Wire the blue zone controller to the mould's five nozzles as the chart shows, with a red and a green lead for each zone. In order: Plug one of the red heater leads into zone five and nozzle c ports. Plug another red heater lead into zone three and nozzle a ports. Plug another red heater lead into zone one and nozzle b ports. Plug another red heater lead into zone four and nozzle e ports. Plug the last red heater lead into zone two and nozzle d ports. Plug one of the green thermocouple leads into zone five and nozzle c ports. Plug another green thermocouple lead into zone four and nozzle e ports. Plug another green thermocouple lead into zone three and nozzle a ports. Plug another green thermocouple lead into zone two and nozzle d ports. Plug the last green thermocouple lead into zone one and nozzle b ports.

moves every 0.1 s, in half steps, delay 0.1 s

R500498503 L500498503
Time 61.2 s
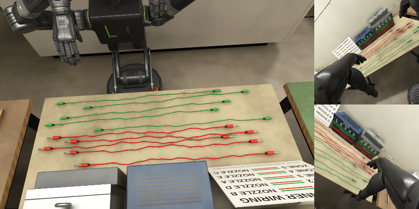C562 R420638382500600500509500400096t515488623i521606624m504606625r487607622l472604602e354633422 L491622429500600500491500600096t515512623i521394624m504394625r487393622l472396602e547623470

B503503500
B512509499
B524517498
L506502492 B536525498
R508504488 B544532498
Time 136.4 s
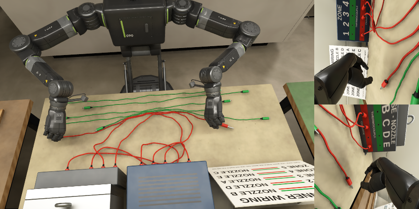C562 R382702320441578480530498405015t515526625i515567626m507544574r490541566l479539560e346662408 L565702335557577472543501590014t515474625i515433626m507457574r490460566l478461559e599663431

R492520509502524499500 L528520515504480502500
R497514505502514499500 L514514507503488500500
R497508503
R500500503500502500500 L500500503
hold
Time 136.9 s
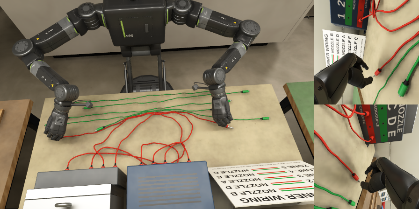C562 R380707323439579492512500401015t515526625i515567626m507544574r490541566l479539560e349664405 L573707339559579483529500596014t515474625i515433626m507457574r490460566l478461559e600664433

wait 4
R498498501 L498498501
hold
R497500503 L498498501
R498500501 L498498501
R498498501
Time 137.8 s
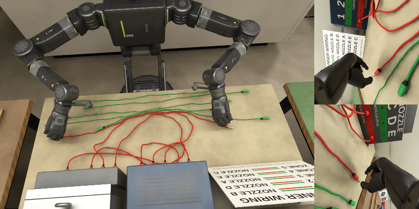C562 R380707323439579492512499401015t515526625i515567626m507544574r490541566l479539560e349664405 L572707339559579482529500596014t515474625i515433626m507457574r490460566l478461559e600664433

hold
R500498503 L500500503
R501506502501500504500 L500506503497502497500
R501518502500500510500 L500516503495504491500
R501534502499500514500 L500532503494508487500
R500542503498498517500 L498542501494510484500
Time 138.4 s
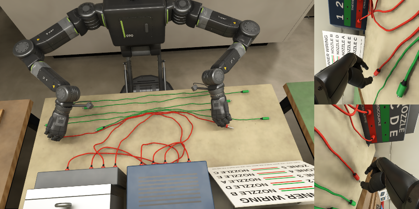C562 R380709323437577493512500401015t515526625i515567626m507544574r490541566l479539560e349665404 L572709339561577481530500595014t515474625i515433626m507457574r490460566l478461559e600665433

R500542503500498513500 L500542503495508488500
R498532501499500508500e509508492 L500532503496506493500
R498520501 L503518503
R501508502 L500510503
hold
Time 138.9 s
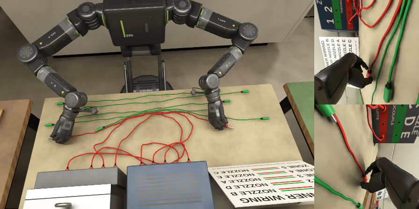C562 R379718323429570492512501401015t515526625i515567626m507544574r490541566l479539560e352668402 L573718339566571474536500593014t515474625i515433626m507457574r490460566l478461559e599668434

hold
hold
R500502500t501507500i501494500 Lt501494500i500505500
hold
L501502502t501493500i500506500
Rt501507499i501492499 Lt501493500i501507500
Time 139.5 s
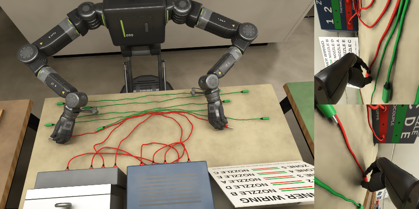C562 R380718323429570492512500401010t514530625i515565626m507544574r490541566l479539560e352668402 L573718339566571474536501593009t514470625i515435626m507457574r490460566l478461559e599669434

R498504504t501506499 Lt501494500i501507500
Rt501506499i501492499 Lt501493499i501508499
Rt501506498i501491497 Lt501492497i501510497
Rt502519493i504478492m500500497r500500498l500501498 Lt503479492i504523491m500500498r500500498l501500498
Rt504530486i507467484r500500497l501500497 Lt504468485i507534483m500500497r500500497
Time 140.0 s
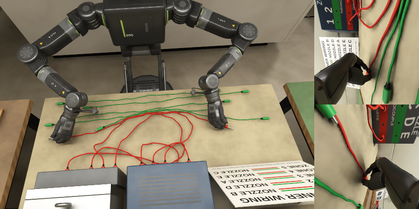C562 R380718323430570491512500401003t515535625i515562626m507544574r490541566l479539560e352668402 L572718339566570474536501593003t514465625i515438627m507457574r490460566l478461559e599669434

Rt504533484i507465482m500500497 Lt505466483i508536481m500500497l501499497
Rm500500497r500500497l501500497 Lt505466483i508537480m500500497r500500497
Rm500500497r500500497 Lm500500497r500500497l501500498
Rm500500497l500500498 Lm500500497l500500498
R498500504m500500497r500500497l500500498 L500500503m500500497r500500497l500500498
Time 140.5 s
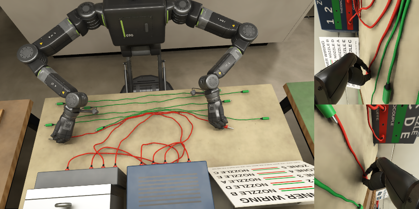C562 R380718323429570491512500401000t515537624i515561626m507544569r490540561l479539555e352668402 L573718339566570474536501593000t515463624i515439626m507456570r490460562l479460556e599669434

R501494504502498499500 L498494504
R504482505502494499500m500500497r500501497l500501498 L494482502503502500500m500500497r500499497l500499498
R508468504500488497500t504528487i506467484m500500497l500501498 L487468500501508502500t504469485i507533483m500500497l500499498
R514458501501480494500t503521491i505475489r500501498l500501498 L473456496502516506500t503477491i505526489r500499497l500499498
R522456498504472492500t502513495i503482493m500500497r500501498 L460452492504522507500t502484495i503519493m500500497l500499498
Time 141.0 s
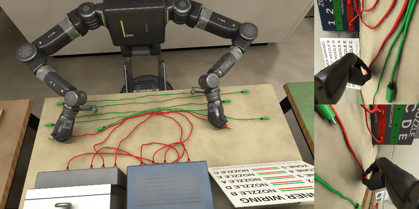C562 R381715323431571489516500401001t515537624i516561626m507544565r490541558l479540552e351667403 L571715339565571473538500592000t514463624i515439626m507456565r490459558l478459553e599668434

R529458494504462489500t502514495m500501498l500501499 L444452486505528509500m500499498r500499499
R534462490504454489500r499501499 L435462481506534511500t502483494r499498499e495480481
R538470487504452489500t502519493i503480492r499502499 L429470473506538511500
R540476482505450491500t503523491i504477490 L426476470506538508500t503480493i504520492
R542484478504450492500t503526489i505474488r500501500 L425484469505538506500t503477491i504524490
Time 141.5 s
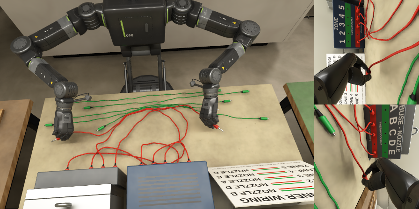C562 R389706320444577470549501413003t515535624i516560625m507545562r490542556l478541551e346662408 L557705334551577461561500579002t514465625i515440626m507455563r490457556l478458551e598663430

R542488476503448495500t504529487i506471486e498488501 L424488467503538503500t504474489i505527488
R544492474500448497500t504532485i506468484e505484491 L422492466500538503500t505471487i502530486
R542494473499448498500t505534484i507467483e507492489 L424492464498538501500t509469485i499531483
R541500471496448501500e513496481 L425496463496538498500t513466483i505535481
R539500468494448502500e516500479 L427496459493538498500
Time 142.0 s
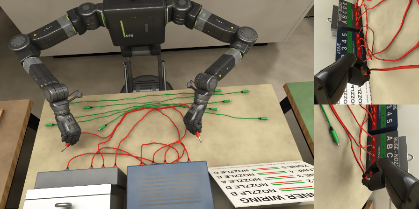C562 R401704313465580451582501443002t515536624i516560625m507545562r490543556l478542551e346660408 L536703324533579449584500555001t509464624i517441626m507455563r490457556l478458551e592663419

R534506466491450502500 L433504457492538496500i506534482
R529508463488450502500 L441508450489538496500t513465483
R524508460488452502500 L452512449487536497500
R519510461488456502500 L467514447489532499500
R515510464490464500500 L479512453490526498500
